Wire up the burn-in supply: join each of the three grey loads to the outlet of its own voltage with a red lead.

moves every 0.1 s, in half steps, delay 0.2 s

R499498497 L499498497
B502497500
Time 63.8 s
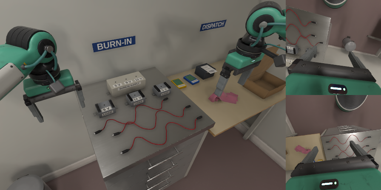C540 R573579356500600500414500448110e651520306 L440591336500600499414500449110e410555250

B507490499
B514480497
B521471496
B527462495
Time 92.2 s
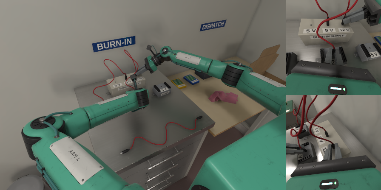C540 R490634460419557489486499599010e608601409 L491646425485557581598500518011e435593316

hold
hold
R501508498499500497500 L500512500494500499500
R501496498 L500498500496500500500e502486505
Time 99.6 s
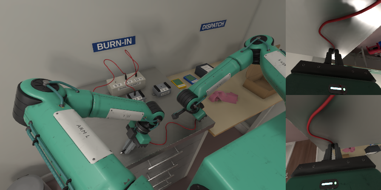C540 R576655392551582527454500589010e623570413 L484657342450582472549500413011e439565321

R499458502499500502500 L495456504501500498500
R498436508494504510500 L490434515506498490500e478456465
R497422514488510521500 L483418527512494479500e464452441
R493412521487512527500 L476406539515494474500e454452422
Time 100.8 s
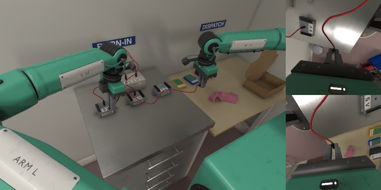C540 R570607409503600500474500597010e660555403 L466606372498600497559499419011e424548291

R474464552492516544500 L450454598528490465500
R472488555494518544500 L449478604528490465500
R469510556494518544500 L451502608530490466500e501546530
R466536552495518545500 L454528607532490467500e502556533
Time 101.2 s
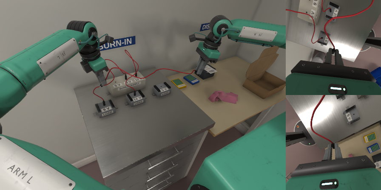C540 R564602420471596496487500599010e669559400 L455598395523596518564499423011e423554292

R467556548497518546500 L459546603532490467500e504570534
R465572542499518543500 L464564597531490469500
R462580540500516541500 L472576592530490471500
R457588536503516540500 L481584588529492473500
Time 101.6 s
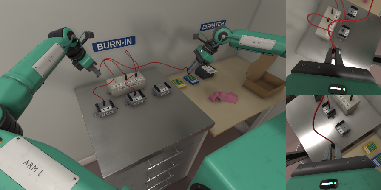C540 R556614431441581499500501600010e675570398 L447609417543581541570500428011e424568300

R456590530504516539500 L490584584528492474500
R457576524504512534500 L500574571526492478500
R462558515502510529500e481538510 L509558553521492482500
R468540505502506517500e474526513 L515538536514496487500
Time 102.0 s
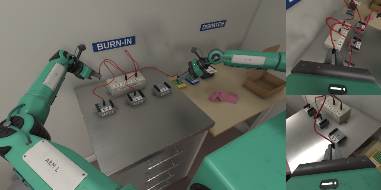C540 R548630439424564507509501600010e675582398 L444624433552564556573500432011e429586309

R473524499502504508500 L518522521
R484510496 L510510510
hold
R499498497
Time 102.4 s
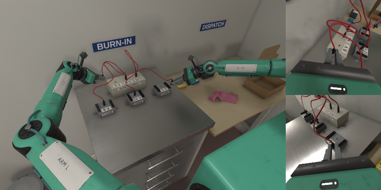C540 R542636440419557510513501599010e672585400 L446630439555558561574500433011e433593313

L503498495501500498500
L502498497
hold
hold
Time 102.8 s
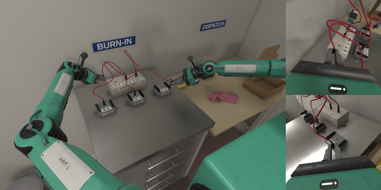C540 R542636440419557510513501599010e672585400 L447630439555557561574500433011e433593313

R500498496
L503496495
hold
hold
hold
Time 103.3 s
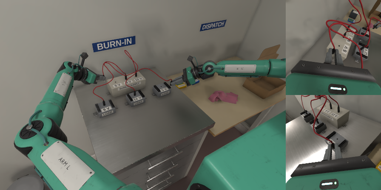C540 R542636440419557510513501599010e672585400 L447630439555557561574500433011e433593313

R477502508500498500500 L526502507
R453506519 L550506517501498503500
R443510523 L562508521
R449510522 L558506519
R464510515 L542508512
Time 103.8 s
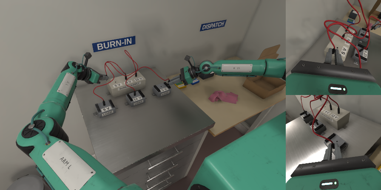C540 R534638444419557509511501599010e664587404 L455631442554558561575501434011e434593315

R483512506 L523512504
R495512502 L510514499
R497514498 L504514497
R499520497501500498500 L499518497
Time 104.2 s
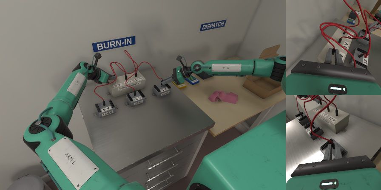C540 R529641446419557509512501599010e658590406 L462634444554558561575501434011e436595317

R500524496 L499522497497500501500
R502530497500500496500 L499530497
R499534497 L500534500496500503500
hold
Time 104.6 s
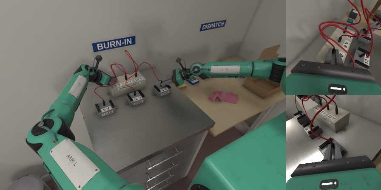C540 R529643446418556510512499599010e658591406 L462636444554557562575501434011e437597317

R499526497 L500526500
hold
hold
R499508497 L499510497
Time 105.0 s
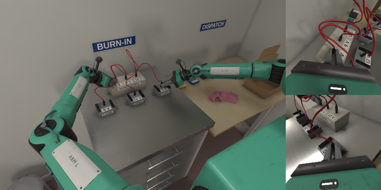C540 R529644446418556510512499599010e657592406 L462638444554557562575501434011e438597318

R499496497497500498500 L499498497497502501500e500490500
R499492497 L499494497e501488503
hold
L499494497502498501500
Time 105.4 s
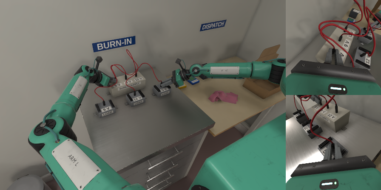C540 R529644446419557509512501599010e658592406 L462638444555558560574500433011e437596317

hold
hold
R500496496500500500500
hold
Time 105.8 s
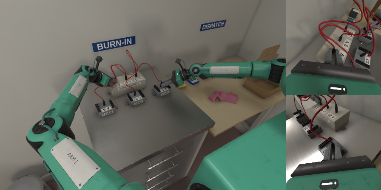C540 R529644446419558509512501599010e658591406 L462638444554558561575500434011e437596317

hold
hold
R500496496500500500514 L499494497502500501514
hold
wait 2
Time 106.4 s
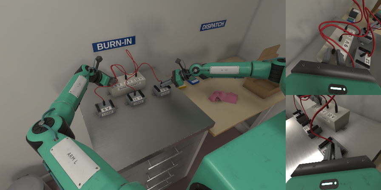C540 R529644446419558509512501599024e658591406 L462637444554558561575501434025e437595317

R501500498 L498498495
R514488496 L491488483
R530474491502500501500 L476472469
R551456487 L463452447
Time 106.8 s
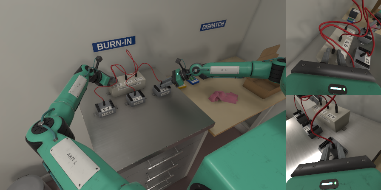C540 R530643446419558509512501599024e659590405 L461636443554558561575500434025e435595316

R570446482500500500521 L453436428501500498521
R579442477 L450430417
R579440473 L454430415
R578440470 L459430413
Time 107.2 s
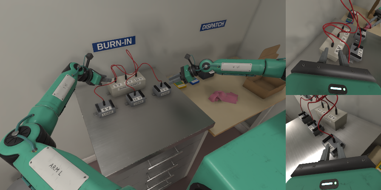C540 R546631442419557510512500599045e673586399 L450622427554557562575500434046e425590302

R578444468 L464432412
R567450471 L473440421
R552460472 L481452435
R537472479 L489466455
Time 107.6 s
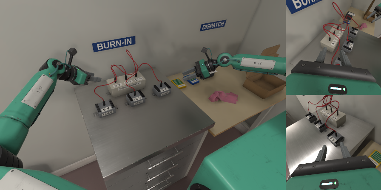C540 R562620436419557510512500599045e688582389 L443609410554557562575501434046e417584284

R524482486 L494478469
R511490492 L498488483
R505494496 L499494493
hold
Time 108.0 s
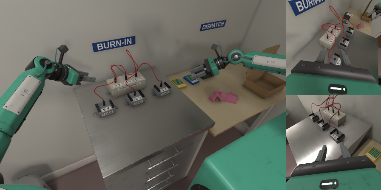C540 R566617433419557510512500599045e693580384 L442605404554557561575500434046e415582277

hold
hold
hold
hold
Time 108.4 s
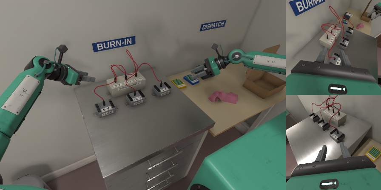C540 R566617433419557509512500599045e693580384 L441605404554557561575500434046e415582277

hold
hold
hold
hold
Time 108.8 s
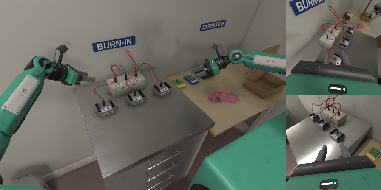C540 R566617433419557510512500599045e693580384 L441605404554557561575500434046e415582277

hold
hold
hold
hold
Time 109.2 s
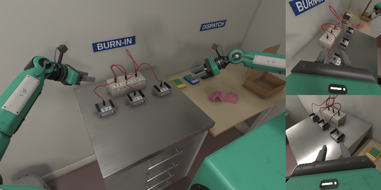C540 R566617433419557510512500599045e693580384 L441605404554557561575500434046e415582277

done
